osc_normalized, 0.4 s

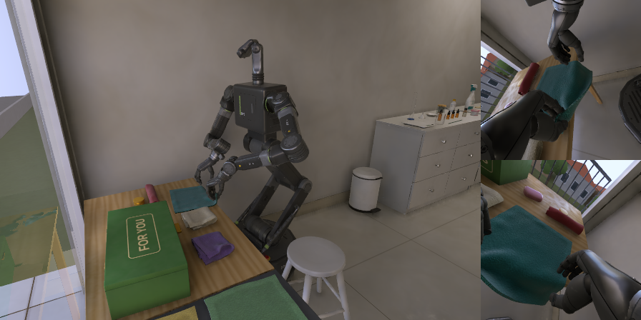R 340 -39 748, 0 0 -100, 92 -39 0, 40, tips 15 19 125, 21 74 125, 4 74 125, -13 75 122, -28 77 109. L 374 144 741, 0 0 -100, -43 90 0, 0, tips 17 -44 123, 22 -58 126, 4 -53 124, -13 -51 122, -27 -53 110. Base. Camera 1001 1274 1419, -53 -77 -35, -82 57 -1

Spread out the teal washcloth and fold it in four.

[0.000, 0.000, 0.000, 0.000, 0.000, 0.000, -0.03, 0.000, -0.019, 0.000, 0.000, 0.019, 0.000, 0.000, 0.019, 0.000, 0.000, 0.019, 0.000, 0.000, 0.030, 0.000, 0.000, 0.000, 0.000, 0.000, 0.000, 0.000, 1.00, 0.000, 0.000, 0.000, 0.000, 0.000, 0.000, 0.000, 0.000, 0.000, 0.000, 0.000, 0.000, 0.000, 0.000, 0.000, 0.000, 0.000, 0.000]
